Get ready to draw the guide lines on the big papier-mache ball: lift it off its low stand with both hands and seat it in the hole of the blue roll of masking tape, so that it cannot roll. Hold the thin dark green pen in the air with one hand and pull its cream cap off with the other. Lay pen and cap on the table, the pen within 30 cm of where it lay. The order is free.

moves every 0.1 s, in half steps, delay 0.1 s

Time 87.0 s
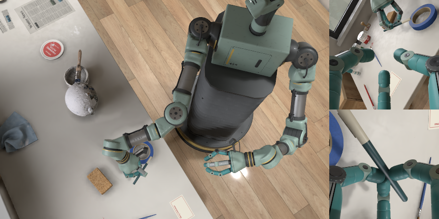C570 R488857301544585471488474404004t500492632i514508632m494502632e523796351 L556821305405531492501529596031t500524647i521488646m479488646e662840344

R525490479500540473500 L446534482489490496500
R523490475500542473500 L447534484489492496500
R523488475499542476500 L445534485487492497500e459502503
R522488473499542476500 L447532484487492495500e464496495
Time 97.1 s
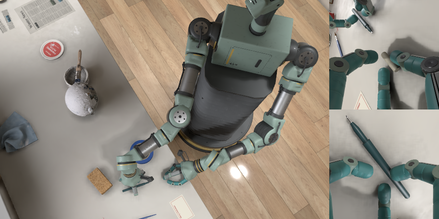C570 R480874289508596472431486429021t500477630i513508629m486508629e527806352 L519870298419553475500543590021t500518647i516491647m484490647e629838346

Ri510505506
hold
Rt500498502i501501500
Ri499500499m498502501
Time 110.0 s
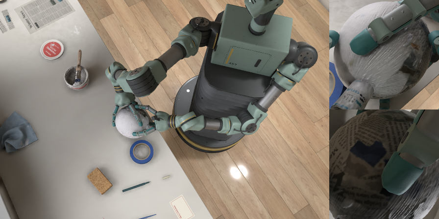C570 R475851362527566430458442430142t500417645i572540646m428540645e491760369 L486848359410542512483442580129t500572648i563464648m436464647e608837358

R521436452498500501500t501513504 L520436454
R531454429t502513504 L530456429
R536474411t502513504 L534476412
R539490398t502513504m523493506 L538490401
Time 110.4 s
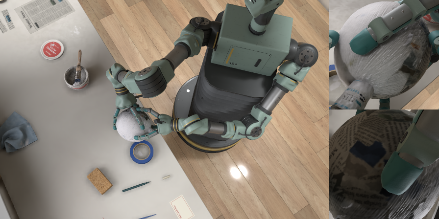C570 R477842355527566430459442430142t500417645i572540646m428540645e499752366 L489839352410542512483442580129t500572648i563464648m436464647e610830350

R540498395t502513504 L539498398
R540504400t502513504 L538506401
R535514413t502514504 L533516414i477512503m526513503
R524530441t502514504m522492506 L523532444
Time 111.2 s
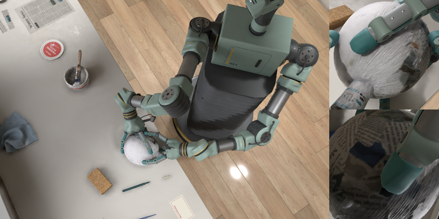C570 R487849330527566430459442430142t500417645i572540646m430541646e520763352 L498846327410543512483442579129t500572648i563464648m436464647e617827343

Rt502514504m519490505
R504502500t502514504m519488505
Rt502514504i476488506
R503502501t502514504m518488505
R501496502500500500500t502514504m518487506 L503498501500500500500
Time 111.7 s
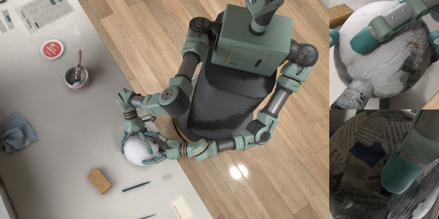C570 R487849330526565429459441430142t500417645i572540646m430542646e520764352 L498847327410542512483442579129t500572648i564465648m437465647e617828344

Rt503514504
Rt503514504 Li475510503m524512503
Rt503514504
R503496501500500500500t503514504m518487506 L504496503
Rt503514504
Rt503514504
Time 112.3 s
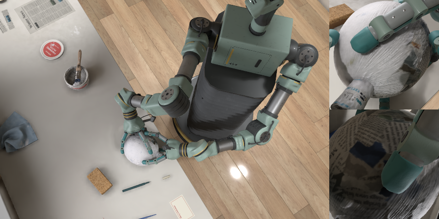C570 R487849330526565429459441430142t500417645i571540646m429542646e520764352 L498847327410542512483442579128t500572648i564465648m437464647e617828344

Rt503515504m518487506
Rt502511504i482490506m514489505 Lt500488502i480508503m519510503
R503500501t501504502i493496503m505496503 L501500502t500496501i493503502m507504502
R503504501502502499500t500499500i501500500m500501500 L501502502t500501500i501500500m499500500
Rt500498500i502501500m499501500 Lt500502500i502499500m498499500
Rt500497499i502501499m498501499 Lt500503500i502498500m498498500
R503502501502500499500t500496498i502501499m497501499 Lt500503500i502498500m497498500
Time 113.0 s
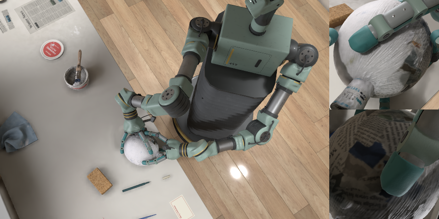C570 R487849330526566429459441430142t500414644i575542645m427543645e520764352 L498847327410542512483442579134t500575648i567464647m435464647e617828344

Rt500491494i507505494m491504494 L502498504t500505500i503496500m495497500
Rt500487491i511508490m487507490 Lt500506499i503496500m496497500
Rt500491494i510507490m490505492 Lt500504499m497498500
Rt500497498i504503496m496502497
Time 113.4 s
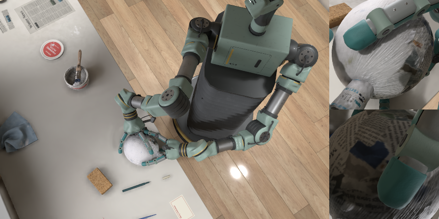C570 R487850330526566430458442430142t500404638i583547638m418548638e520764352 L498848327410542512483442579142t500582647i571460647m430460647e617829344

hold
Ri498499502
hold
Lt500499500
R502494504 L505494502i500500499
R495476518 L520484499
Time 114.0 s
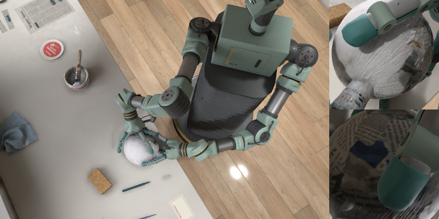C570 R487850330526566430458442430142t500403637i584549637m416549637e521764352 L498848327410542512483442579142t500583647i571459647m429459647e617829344

R488454535 L541472497
R481428556502498504500 L565452492
R479416571504494507500 L581436493
R481434565506488517500 L587420490
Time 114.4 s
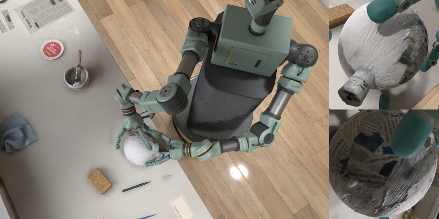C570 R485844334526566430459442430142t500403637i584548637m416549637e518759354 L503844326410542512483442579142t500582647i571459646m429459647e623829341

R486464552511482526500 L585414491
R491492536514476533500 L581410491
R494502528517474534500 L576412491
R495506527518474536500 L568420493
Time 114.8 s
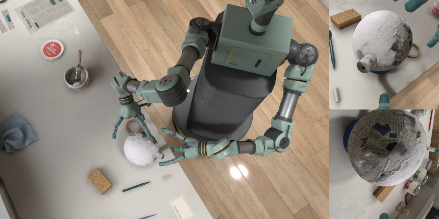C570 R481836344523573436473441424142t500403637i584548637m416549637e517750357 L517830324410542511483442580142t500582647i571459646m429459647e636824334

R495506527516476537500e540510482 L556434497e539472480
R494506528516476537500 L538456499e523484488
R493506526516476537500 Le509492496
R491506522516476537500
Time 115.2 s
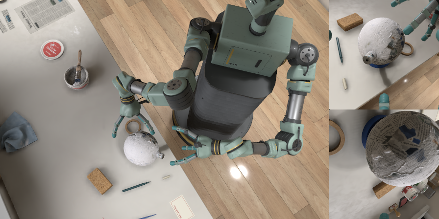C570 R480838349515583446498446416142t500403637i584548637m416549637e524751354 L527819323410542511483442579142t500582647i571459646m429459647e644819330

R489506519516476537500
R488508517516474537500
R486508516516474537500
R485508514516476537500
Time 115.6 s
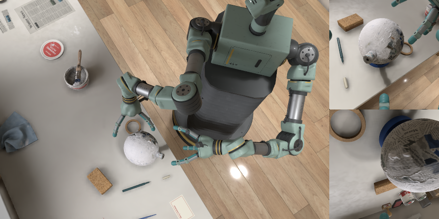C570 R477840352503590456521456413142t500403637i584548637m416549637e531755351 L528818323410542512483442579142t500582647i571459646m429459647e645819330

R483506511516476537500
R479508508516476537500
R476508505516476537500
R474508502515476535500
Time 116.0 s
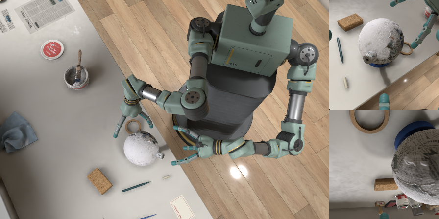C570 R474842354490593464542472414142t500403637i584548637m416549637e539761348 L528818323410542512483442579142t500582647i571459646m429459647e645819330

R473508500516476537500e540550491
R470508497516474537500
R467508496516474537500
R466508495516476537500
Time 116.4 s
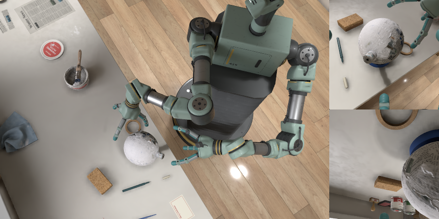C570 R469844355476592470557488419142t500403637i584548637m416549637e545770347 L528818323410542512483442579142t500582647i571459646m429459647e645819330

R466510495516476537500
R467510496516476537500
R469510495515476535500
R471508496513478531500
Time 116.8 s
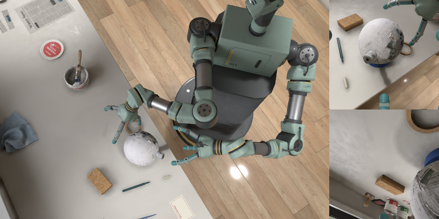C570 R462846353459588474570512430142t500403637i584548637m416549637e550780346 L528818323410542512483442579142t500582647i571459646m429459647e645819330

R476508496511482526500
R484502499507488519500
hold
hold
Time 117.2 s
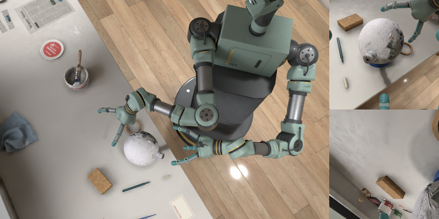C570 R457848352449582475575528440142t500403637i584548637m416549637e553790347 L528818323410542512483442579142t500582647i571459646m429459647e645819330

hold
hold
hold
R501500502
hold
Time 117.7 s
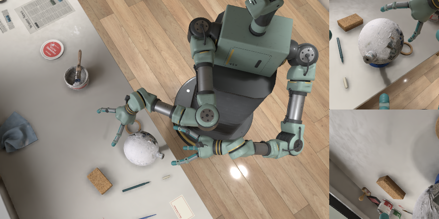C570 R456847352447581475574530440142t500403637i584548637m416549637e554791347 L528818323410542512483442579142t500582647i571459646m429459647e645819330

hold
hold
Re496490500
Re496474497
R499496503e491456496
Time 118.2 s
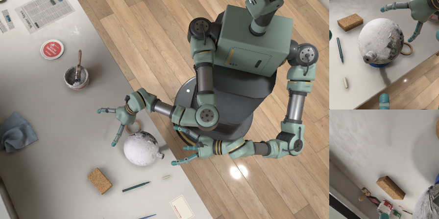C570 R456848352447581475574530440142t500403637i584548637m416549637e554791347 L528818323410542512483442579142t500582647i571459646m429459647e645819330

Re487444495
Re480436496
R502506504e479444499
R504528503498500501500e488488499
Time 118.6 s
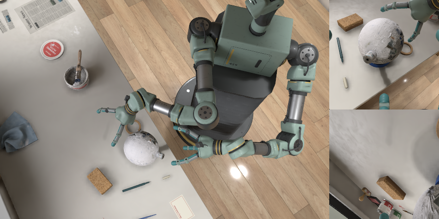C570 R456848353447581475574530440142t500403637i584548637m416549637e551782346 L528818323410542512483442579142t500582647i571459646m429459647e645819330

R504550503
R504556503
R499546503e489530501
R494528505e480508501
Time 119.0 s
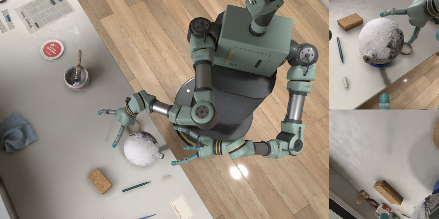C570 R456855353447581474574530440142t500403637i584548637m416549637e550783346 L528818323410542512483442579142t500582647i571459646m429459647e645819329

R486512507e473492500
R475504512e467496501
R458500519500502500500e452496502
R432498529500510500500
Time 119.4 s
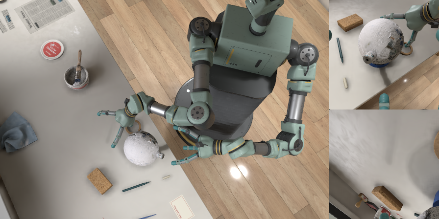C570 R454859353447581474574530440142t500403637i584548637m416549637e546784346 L528818323410542512483442579142t500582647i571459646m429459647e645819330

R407498537500516500500
R388496544500522500500
R379496549500524500500
R377496554498524501500
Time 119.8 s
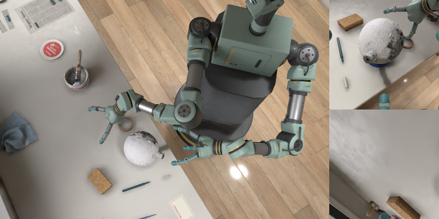C570 R442859358446581477571530436142t500403637i584548637m416549637e532784348 L528818323410542512483442579142t500582647i571459646m429459647e645819330

R380496560498524501500
R384496567500524500500e393506542
R390494575500526500500e396502547
R393494582501526502500e399502553
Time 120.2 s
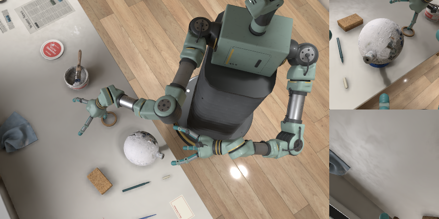C570 R418859368443581486559529425142t500403637i584548637m416549637e513786353 L528818323410542512483442579142t500582647i571459646m429459647e645819330

R398494586501524502500e403504557
R405496587501522502500
R415496580498520501500
R430494566498518501500
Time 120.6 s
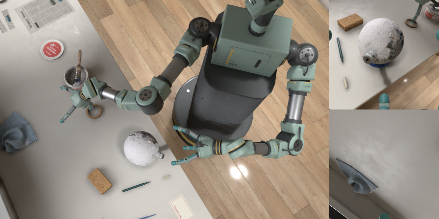C570 R402859381442581494549529418142t500403637i584548637m416549637e496786363 L528818323410542512483442579142t500582647i571459646m429459647e645819330

R452486548
R478466524501506502500
R504438507
R525412501e522434480 Le496500502
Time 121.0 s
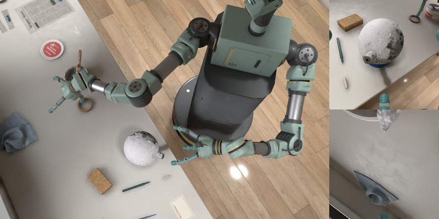C570 R390858392442581499541529413142t500403637i584548637m416549637e487786370 L528818323410542512483442579142t500582647i571459646m429459647e645819329

R542396504e530414476
R556394510
R560402517
R555420517
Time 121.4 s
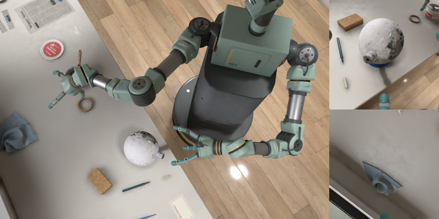C570 R394844392441581500540529413142t500403637i584548637m416549637e491773366 L528818323410542512483442579142t500582647i571459646m429459647e645819330

R543438514
R526462507
hold
hold
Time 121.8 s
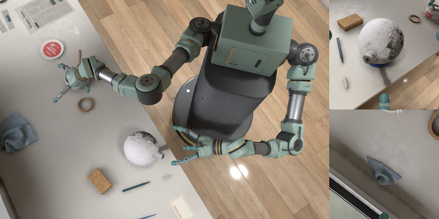C570 R403831395441581500540529413142t500403637i584548637m416549637e497763364 L528818323410542512483442579142t500582647i571459646m429459647e645819330

hold
hold
hold
hold
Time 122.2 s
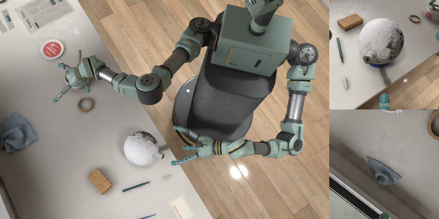C570 R403830395441581500541529413142t500403637i584548637m416549637e497763364 L528818323410542512483442579142t500582647i571459646m429459647e645819330

hold
hold
hold
hold
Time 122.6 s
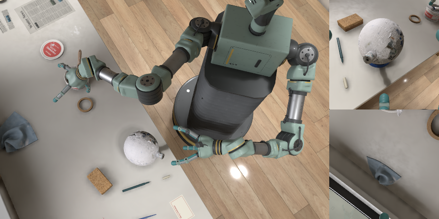C570 R403830395441581500541529413142t500403637i584548637m416549637e497763364 L528818323410542512483442579142t500582647i571459646m429459647e645819330

done
